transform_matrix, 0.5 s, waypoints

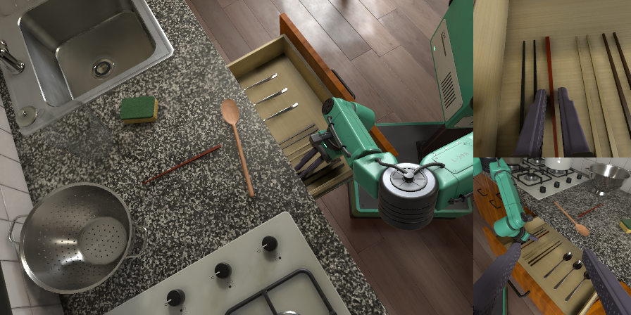R 407 -209 417, 27 84 -48, 96 -29 3, 80. L 452 170 22, 57 33 -75, 51 -86 0, 15. Camera 484 466 970, 15 -33 -93, -99 -4 -15
right matrix: 0.113 0.957 0.269 0.407 0.464 -0.290 0.837 -0.209 0.879 0.030 -0.476 0.417; gripper: 0.080
left matrix: 0.649 0.505 0.569 0.452 0.381 -0.863 0.331 0.170 0.658 0.002 -0.753 0.022; gripper: 0.015

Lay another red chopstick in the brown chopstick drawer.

right matrix: 0.112 0.956 0.270 0.406 0.464 -0.290 0.837 -0.210 0.879 0.032 -0.476 0.417
left matrix: 0.625 0.498 0.601 0.472 0.355 -0.867 0.349 0.137 0.695 -0.004 -0.719 0.145
